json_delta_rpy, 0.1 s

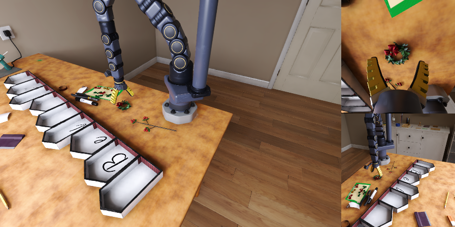R 255 -126 801, 0 0 -100, -89 -45 0, 72. Camera 223 647 1299, -21 -75 -63, -96 26 0

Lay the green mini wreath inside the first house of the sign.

{"arm": {"position": {"x": 0.1, "y": 0.4, "z": -10.4}, "rotation": {"roll": 0.0, "pitch": 0.1, "yaw": -0.2}, "grip": 0.81}}
